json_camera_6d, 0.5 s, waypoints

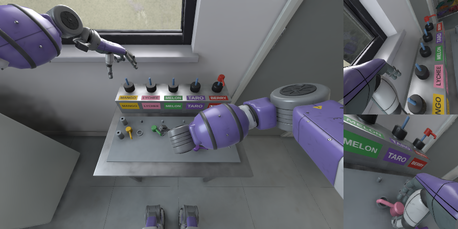R 92 100 560, 4 54 84, 64 -66 39, 38, tips 15 20 124, 23 74 125, 7 74 125, -10 40 66. L -214 -193 533, 0 57 82, -77 52 -37, 96, tips 15 12 123, 23 -105 124, 7 -106 126, -10 -40 66. Base. Head 0 55. Camera 547, 0 -57 -82
{"right": {"position": [0.092, 0.100, 0.560], "rotation": [-0.764, -0.526, 0.373, 0.644, -0.657, 0.392], "gripper": 0.038, "thumb": [0.015, 0.020, 0.124], "index": [0.023, 0.074, 0.125], "middle": [0.007, 0.074, 0.125], "ring": [-0.010, 0.040, 0.066]}, "left": {"position": [-0.214, -0.193, 0.533], "rotation": [0.640, 0.629, -0.442, -0.768, 0.524, -0.367], "gripper": 0.096, "thumb": [0.015, 0.012, 0.123], "index": [0.023, -0.105, 0.124], "middle": [0.007, -0.106, 0.126], "ring": [-0.010, -0.040, 0.066]}, "base": [0.000, 0.000, 0.000], "head": [0.001, 0.961]}

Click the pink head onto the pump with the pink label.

{"right": {"position": [0.092, 0.100, 0.560], "rotation": [-0.764, -0.527, 0.373, 0.644, -0.657, 0.393], "gripper": 0.029, "thumb": [0.015, 0.025, 0.124], "index": [0.023, 0.069, 0.125], "middle": [0.007, 0.069, 0.125], "ring": [-0.010, 0.040, 0.067]}, "left": {"position": [-0.214, -0.193, 0.533], "rotation": [0.641, 0.628, -0.441, -0.767, 0.525, -0.369], "gripper": 0.073, "thumb": [0.015, -0.006, 0.124], "index": [0.023, -0.092, 0.126], "middle": [0.007, -0.094, 0.126], "ring": [-0.010, -0.040, 0.066]}, "base": [0.000, 0.000, 0.000], "head": [-0.001, 0.960]}
